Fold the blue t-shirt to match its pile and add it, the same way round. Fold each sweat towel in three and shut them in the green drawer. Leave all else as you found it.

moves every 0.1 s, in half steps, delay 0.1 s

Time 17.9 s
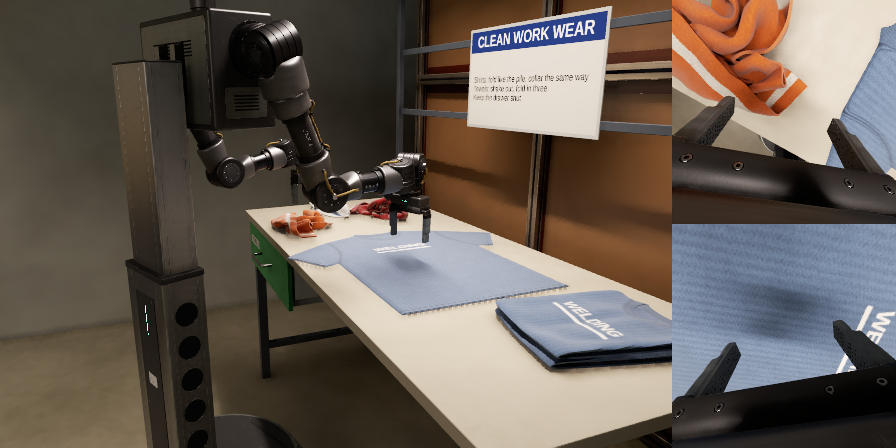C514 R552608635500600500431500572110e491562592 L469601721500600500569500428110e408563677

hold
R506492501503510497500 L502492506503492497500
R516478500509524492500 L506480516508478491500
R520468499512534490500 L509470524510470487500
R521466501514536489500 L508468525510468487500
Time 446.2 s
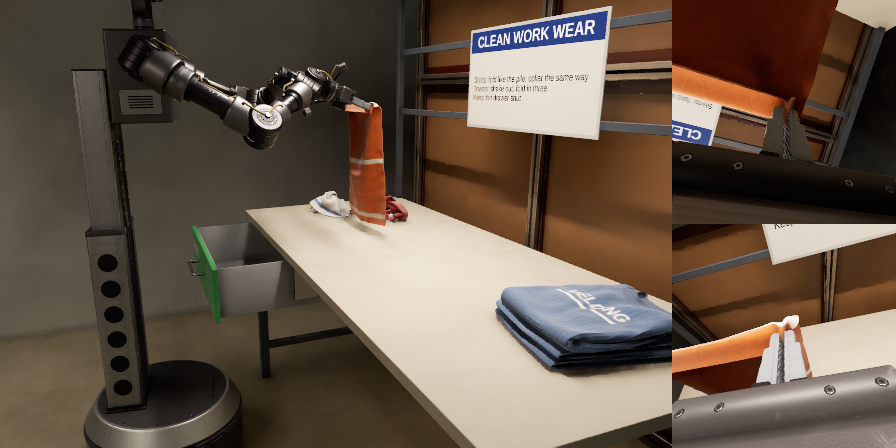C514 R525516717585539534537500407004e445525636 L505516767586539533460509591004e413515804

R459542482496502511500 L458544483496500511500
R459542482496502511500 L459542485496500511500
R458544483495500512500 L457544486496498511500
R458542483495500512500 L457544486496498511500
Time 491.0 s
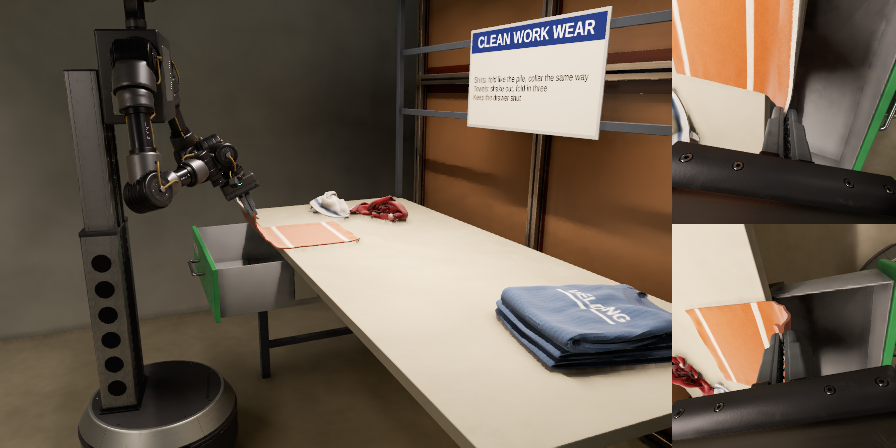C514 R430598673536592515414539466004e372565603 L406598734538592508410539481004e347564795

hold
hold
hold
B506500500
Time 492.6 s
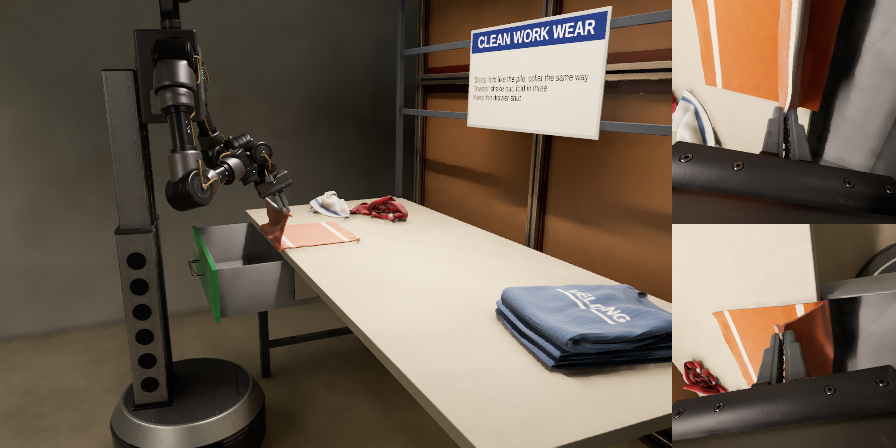C514 R456598679536592515414539466004e399565608 L432598739538592508410539481004e373564800

hold
hold
hold
R505516506498500501500 L506516508500496503500
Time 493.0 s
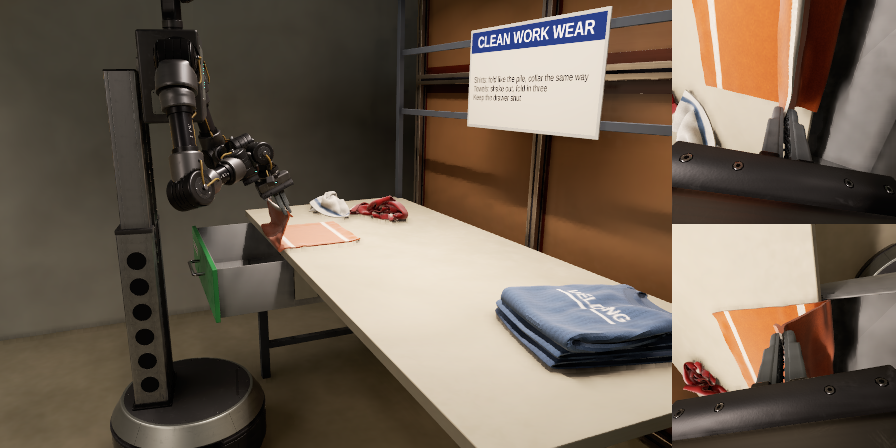C514 R457598679536592515414539466004e399565609 L433598740538592508410539481004e373564800

R515532511498500504500 L516532516498494504500
R517540517 L518538519498492504500
R515538518498502504500 L515538518500492503500
R516538516495502504500 L514538517500492503500
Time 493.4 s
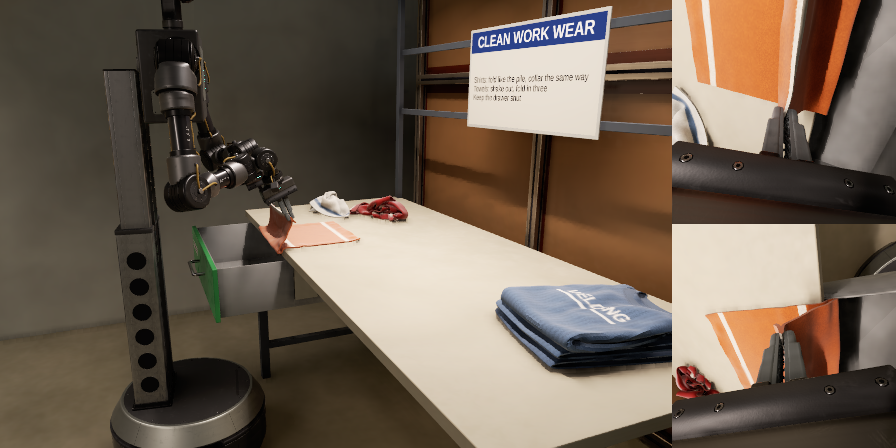C514 R459603681534593515414537466004e394568616 L435603742536593509410537478004e371565800

R519538513 L516538516498492504500
R517540512498500504500 L517538514498494504500
R517538512498500504500 L516538513498498504500
R517538512498500504500 L517538514499500506500
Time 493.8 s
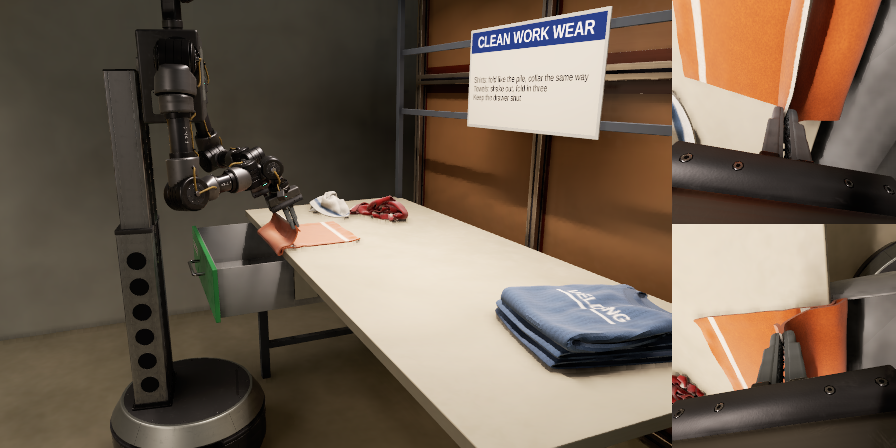C514 R463612684531594512412533466004e390570627 L439612745533594510410534473004e369566798

R519540510498500504500 L517540512499500506500
R518540509498500504500 L519538510498500504500
R518536509498500504500 L516536510498500504500
R511522507 L511522507
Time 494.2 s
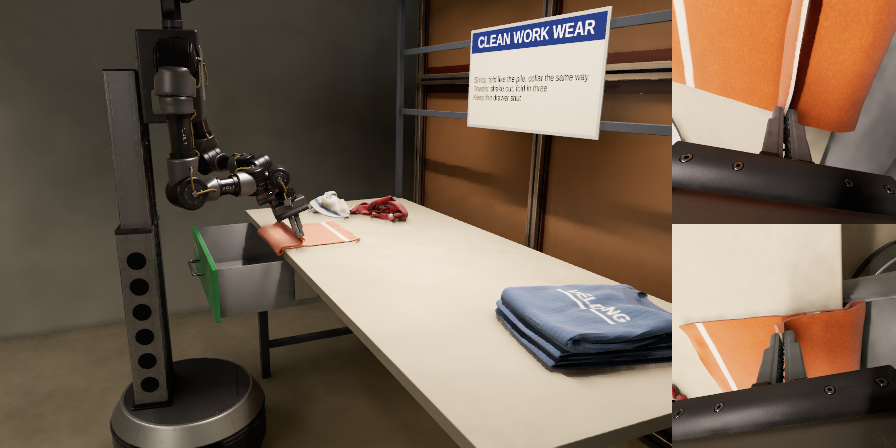C514 R467621687528595511411531465004e387571638 L443621748529595509409530473004e367567793

R504508502498500501500 L504508505
hold
hold
hold
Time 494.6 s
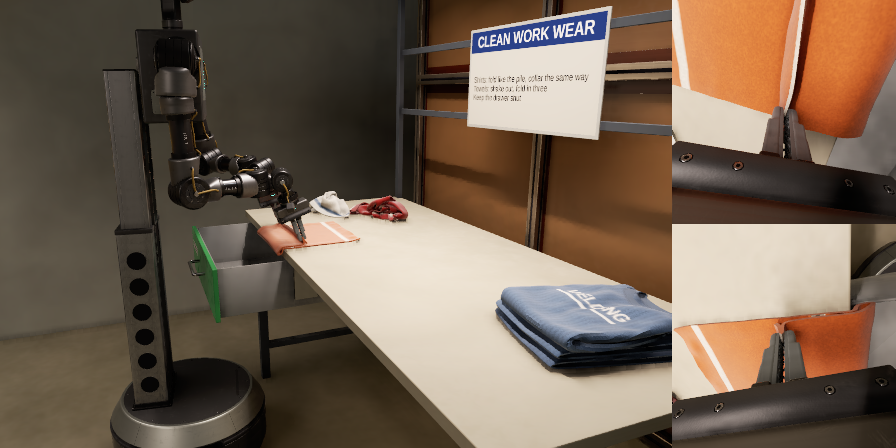C514 R468622687528595511411530465004e388571641 L444622749529595508409530473004e366568791

hold
R500500500500500500534 L500500500500500500534
hold
hold
hold
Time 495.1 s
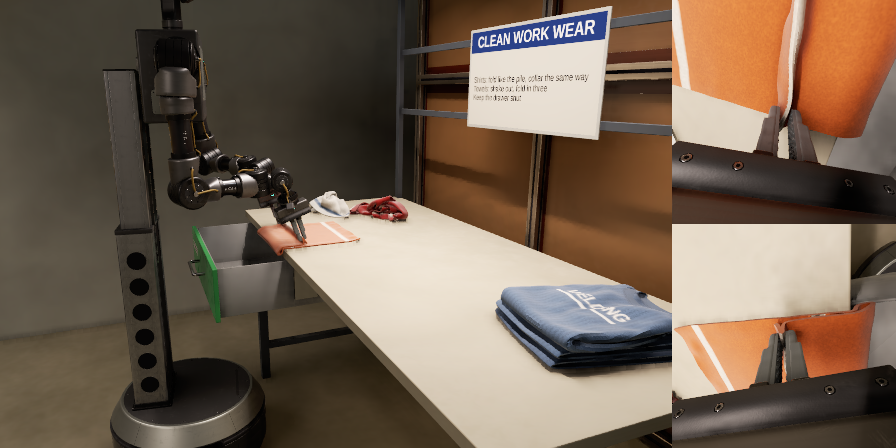C514 R468622687528595511411530465013e387571641 L444622749529595508409530473019e366568792

hold
hold
hold
hold
R515476506498500507500 L515476503499496506500
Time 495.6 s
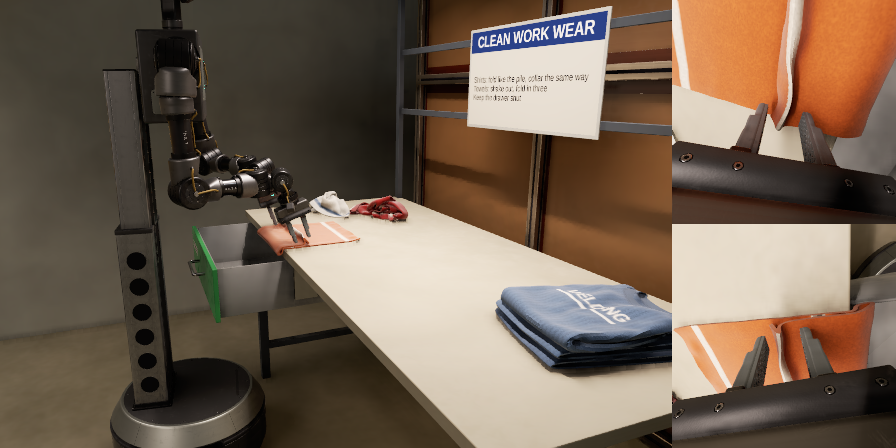C514 R468622687528595511411530465038e388571641 L444622749529595508409530473038e366568791

R533456512496502511500 L533456509497492513500
R555460519495500512500 L554460515496492514500
R568478522494500515500 L569476524496494514500
R573484528496500514500 L575484528496496514500
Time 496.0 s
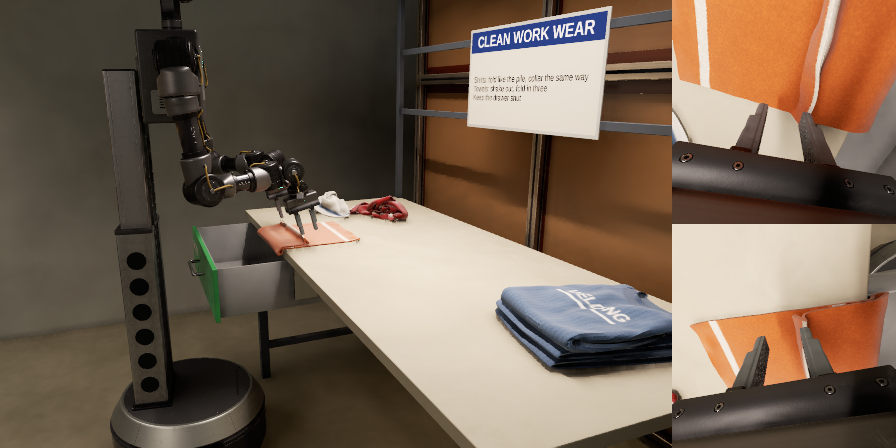C514 R474616689522597508410524465038e399570643 L450616750522597508408523469038e368570779

R574484530495500512500 L574486530496496514500
R573484528495500512500 L573486528496494511500
R573488525495500512500 L573488525496496511500
R569498524496500511500 L572498524496498511500
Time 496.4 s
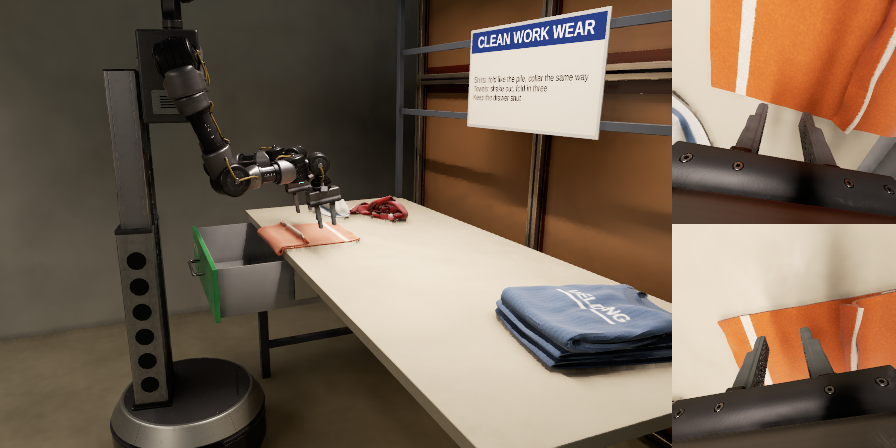C514 R491613696511599504407512464038e416565655 L467613757511599504407512464038e382568768

R566510523496500511500 L570510522496498511500
R565518522496500511500 L569518524498498510500
R560518523496500508500e573438554 L564516525496500508500
R537510513498500504500 L540510517
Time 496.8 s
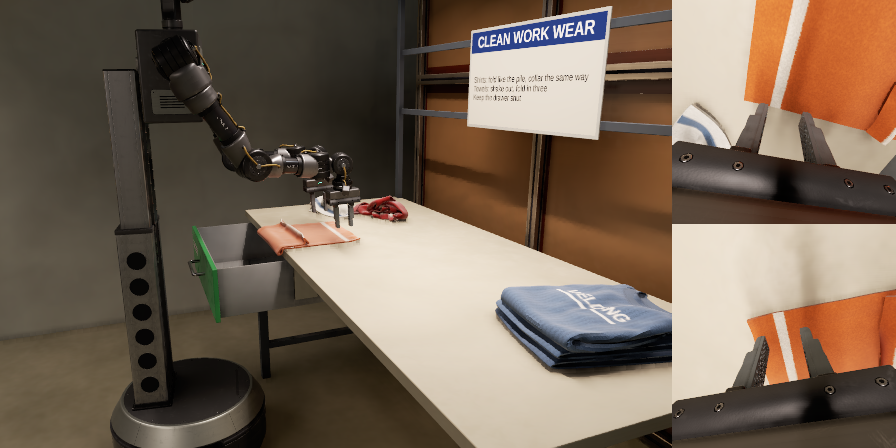C514 R505616701503600501407503464038e432555666 L481616762503600502407503463038e400562766

R512502505 L515502506498500501500
hold
L496496498502500499500
hold
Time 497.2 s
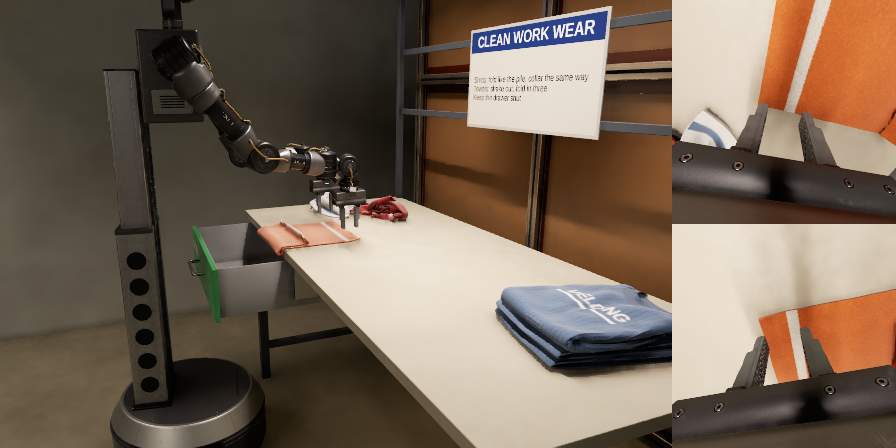C514 R508616702501600501407502464038e438550671 L485616763501600500407502463038e407558767

hold
hold
hold
R472498492 L473498486
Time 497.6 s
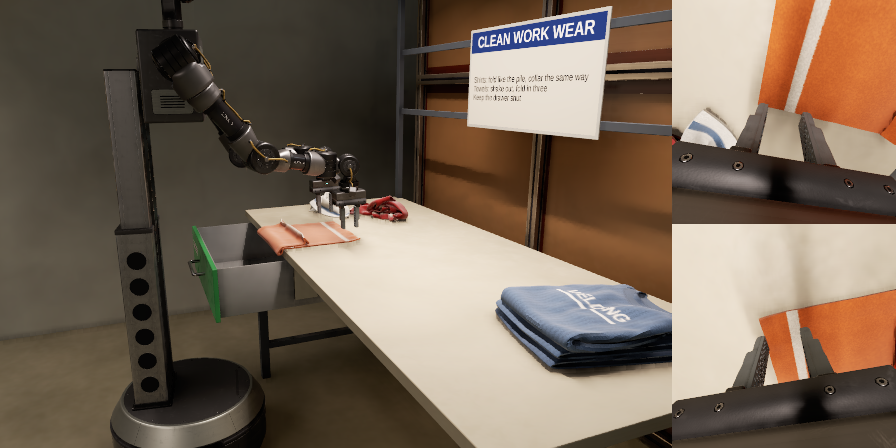C514 R508617702502600501407502464038e438550671 L485617764502600501407502463038e407558767

R446498485 L446498472
R432500481 L434498467
R432498481 L434498467
R432500481 L435500468
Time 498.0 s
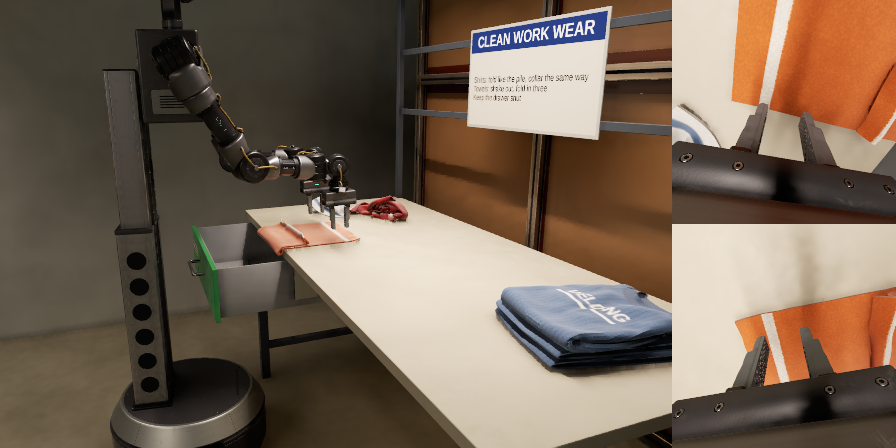C514 R500616699502600501407502464038e430557666 L476616759502600501407502463038e398563765

R433500482 L436500470
R435500484 L436500470
R435500484 L436498470
R432498481 L435498468
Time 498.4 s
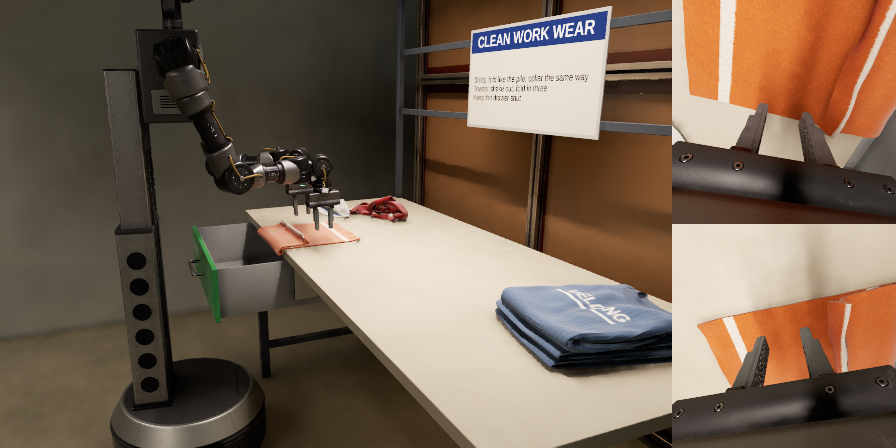C514 R486616696502600501407502464038e419564657 L463616753502600501407502463038e385567763

R433498482 L435500468
R435500481 L436500470
R439504483e466514458 L440504472
R453524487500500503500 L454522479498500504500
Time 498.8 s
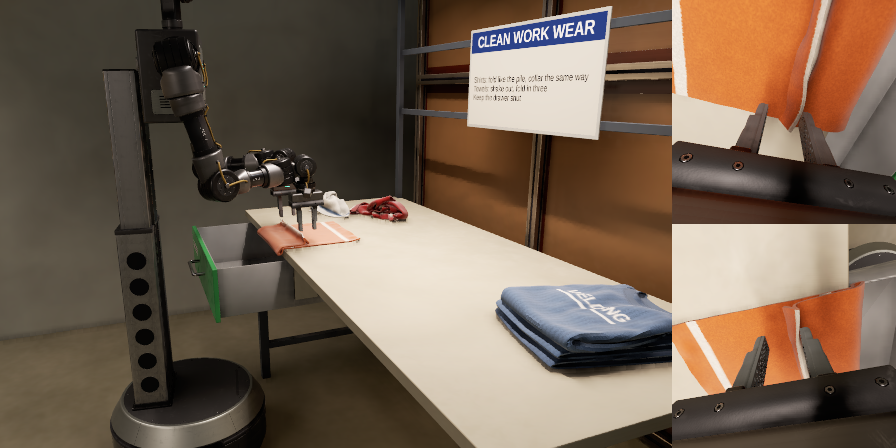C514 R470616691502600501407502464038e409568648 L448615745502600501407502463038e373570762

R471544490498500504500 L471544487
R482548494 L484548493498500504500
R486538496 L486540496
R492520496 L492520496
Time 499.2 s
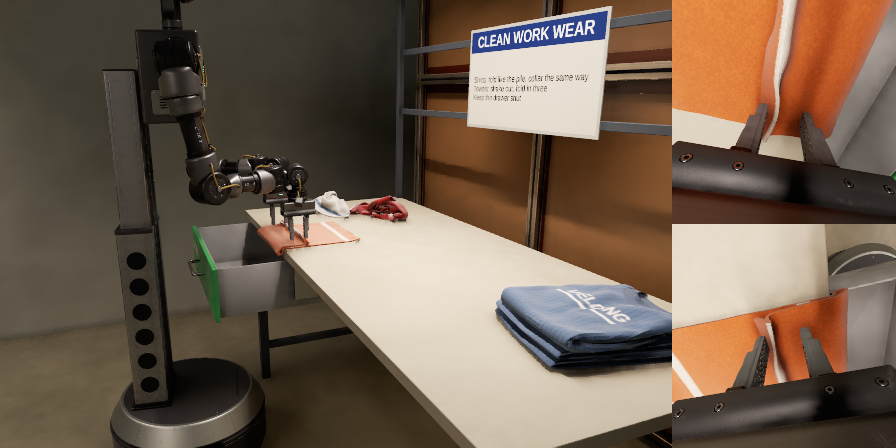C514 R464624690500600500407500464038e403570646 L442624743500600500407500463038e368571763

R496508498
L499500498
hold
hold
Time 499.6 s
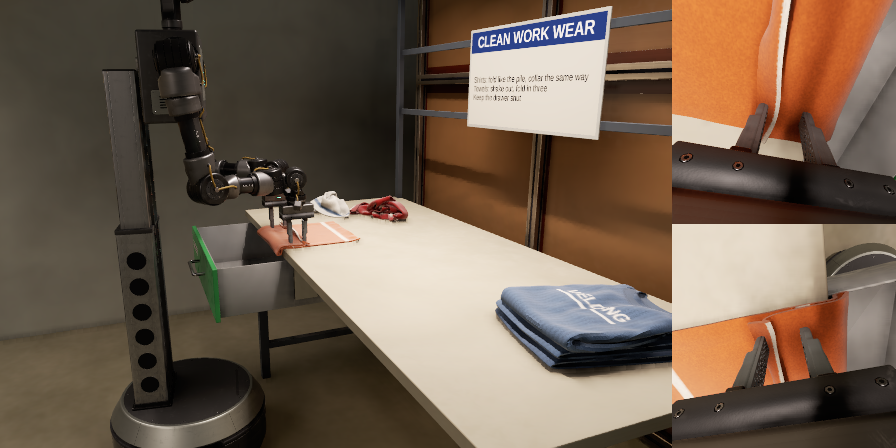C514 R463625689500600500407500464038e401570646 L441625742500600500407500463038e367571763

hold
L500500500
R502502499 L500502500
R502504499 L500504500
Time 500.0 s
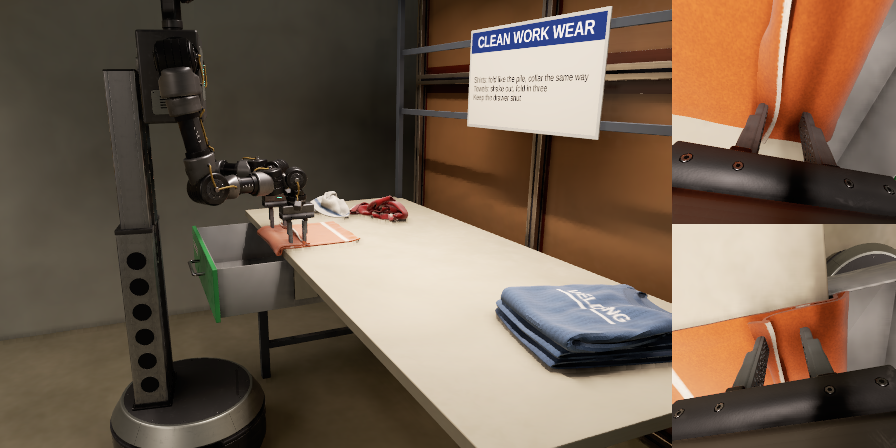C514 R463625689500600500407500464038e401570646 L441625742500600500407500463038e367571763

R500504500
R498504501 L500504500
R500504500500500500506 L500504500500500500506
R503504500 L501504502
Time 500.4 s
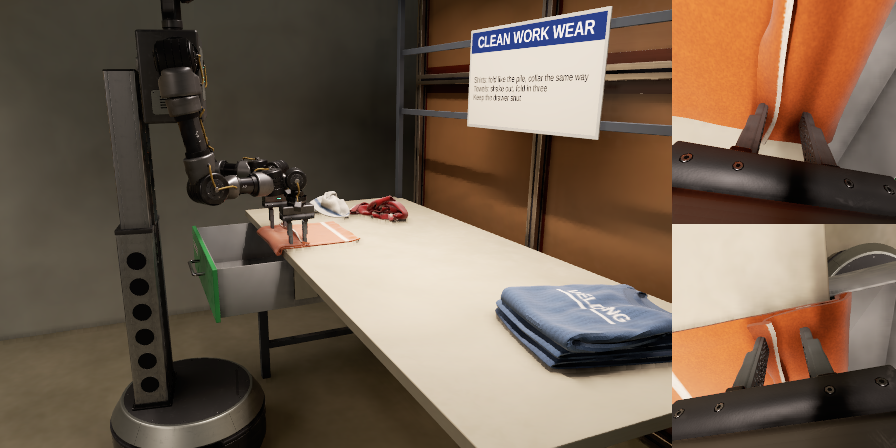C514 R463626689500600500407500464038e401570647 L441626742500600500407500463038e367571763

R504504502500500500508 L505502503500500500512
R505502503 L508502504
R507502502500500500506 L507502502500500500506
R508504504 L507504502
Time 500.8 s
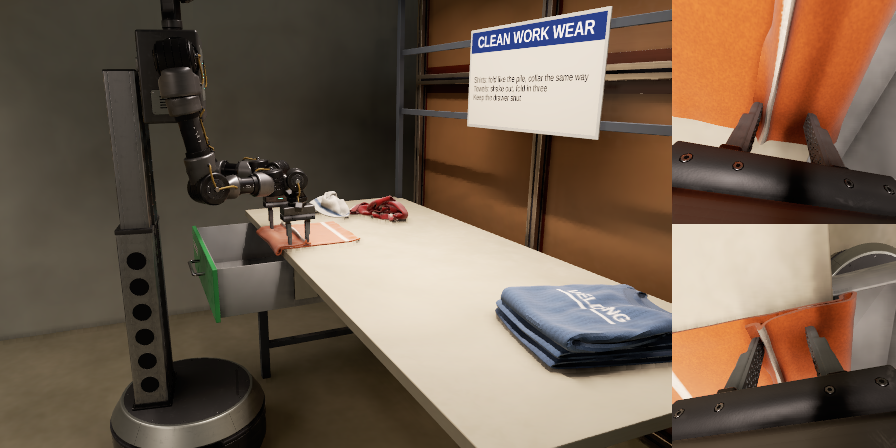C514 R464626689500600500407500464050e401570647 L442626743500600500407500463050e367571763

R508504504500500500506 L507502502500500500507
R508502504 L508502504
R507502502500500500507 L508504504500500500506
R508502501 L510502502
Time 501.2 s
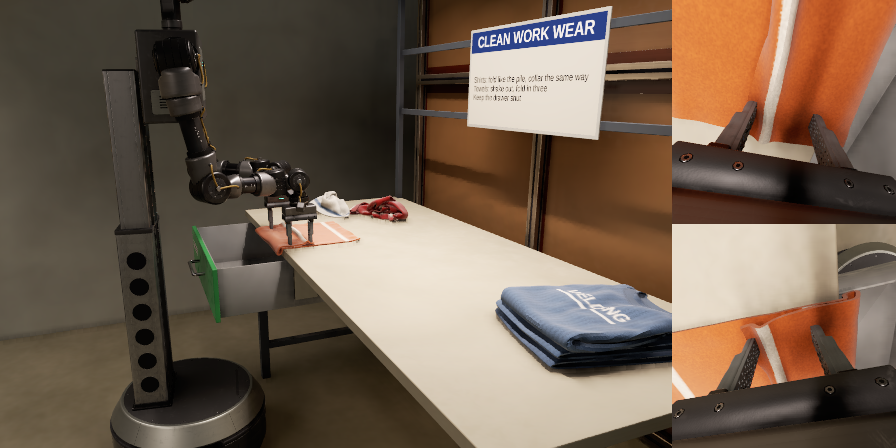C514 R465627690500600500407500464061e402570649 L443626743500600500407500463062e369571763

R508504501500500500506 L510502502500500500506
R510504502 L508504504
R508502504 L508502504
R507502502 L507502502
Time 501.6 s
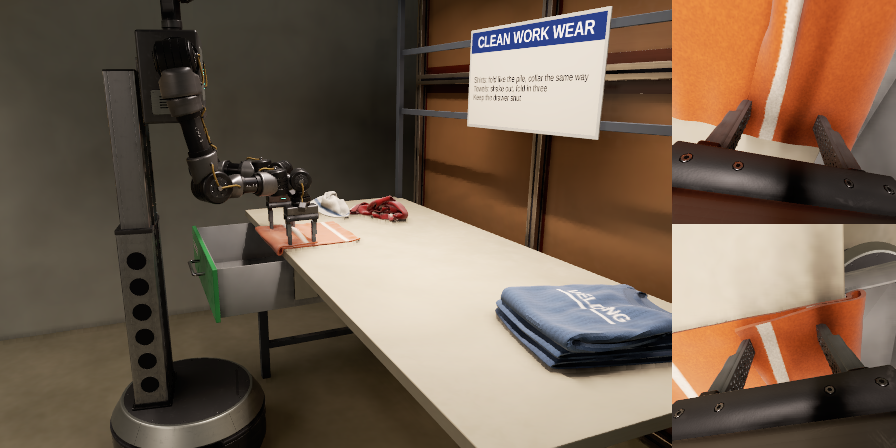C514 R467627691500600500407500464074e403569650 L445627744499600500407499464074e370571763

R504504502 L504504502
R503504500
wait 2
R504482492502500496495 L500482500502500493490
R504460483504498489500 L499460498504500489490
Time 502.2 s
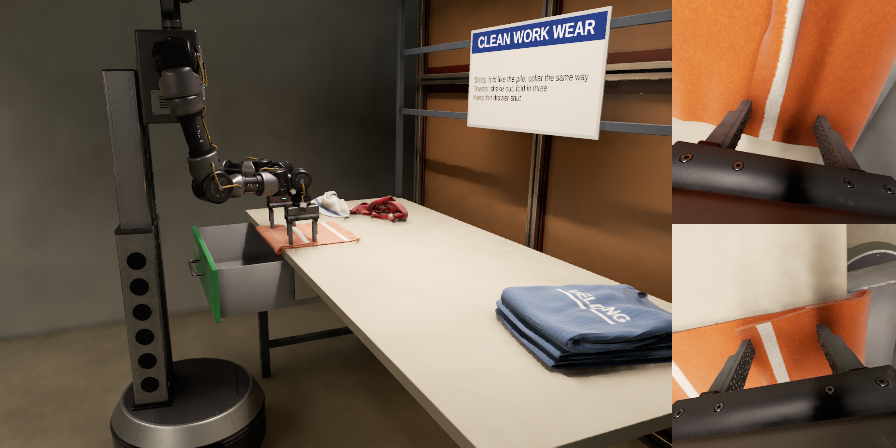C514 R467627691500600500407500464074e404569650 L445627744500600500407500463074e371571763

R502448477504498486500 L495448497504500486490
R501450479505500488500 L492450496505500488476
R500466487504500492500 L495468497504500492500
hold
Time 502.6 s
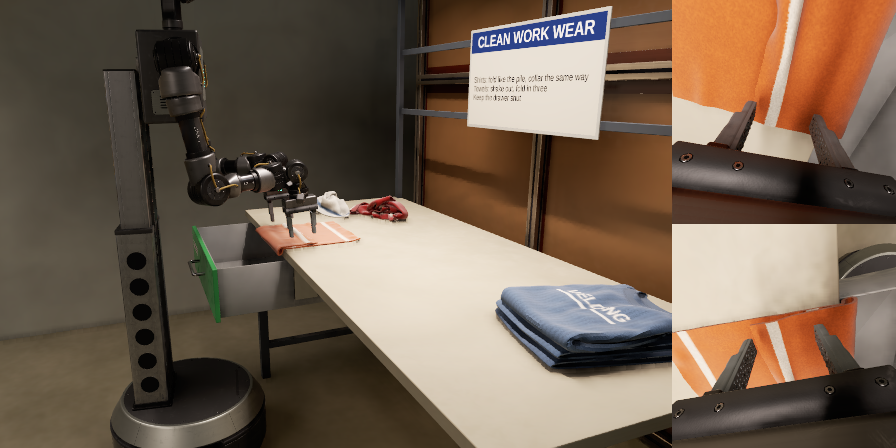C514 R468617687508600503407509463069e402570642 L444617743508600503407509464061e367571767

R501500502
hold
hold
hold
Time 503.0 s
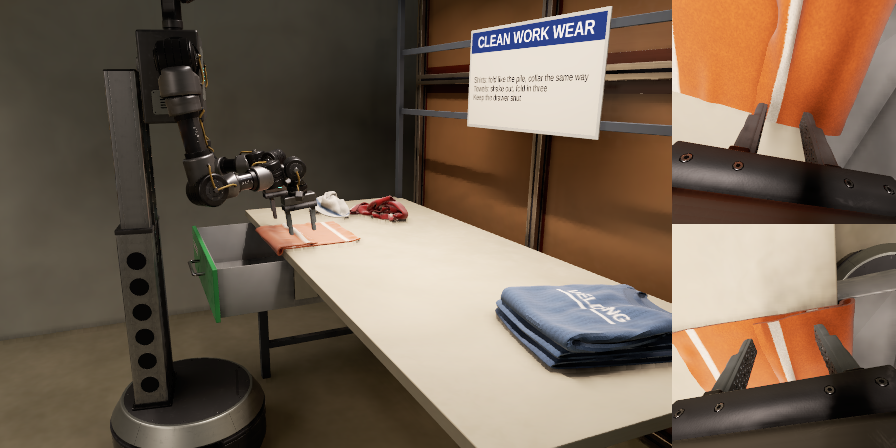C514 R468616687510599504408510463069e402570641 L444616743510599504407510464040e367571768

hold
hold
B496500500
B485500500
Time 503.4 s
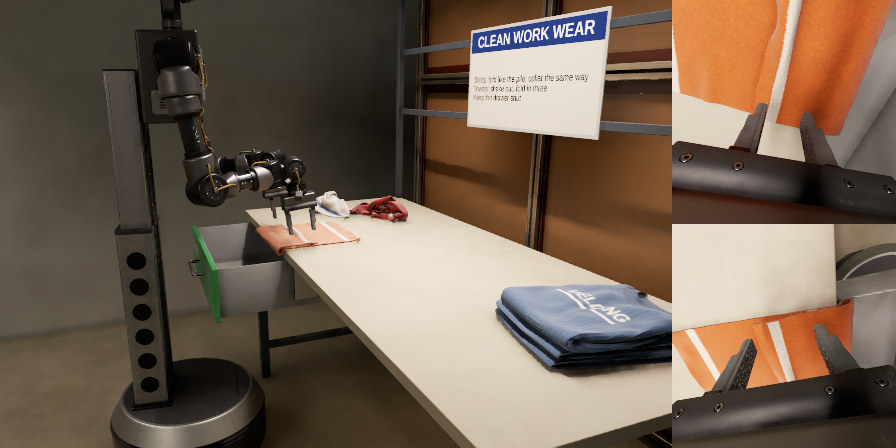C514 R468616686510599504408510463069e402570641 L444616743510599504407510464040e367571768

B470500500
B456500500
B448500499
B445500499
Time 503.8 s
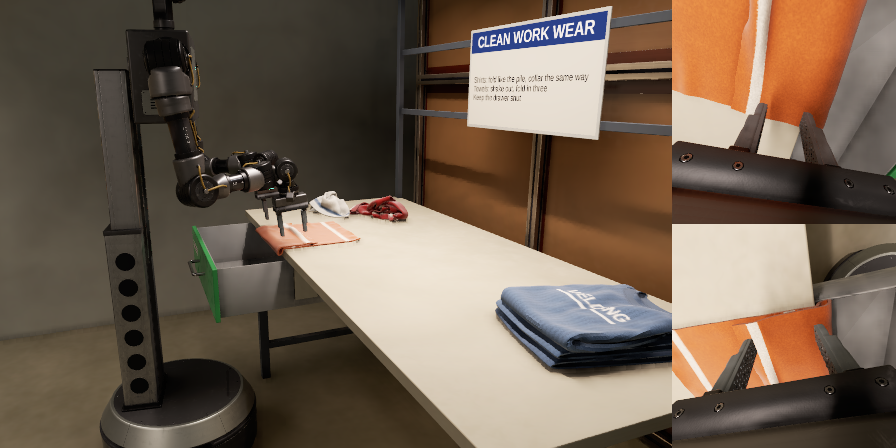C514 R461617685509600503407510463069e390570638 L437617742509600504407509464040e356571766

B448500499
B456500500
B469500500
B485500500
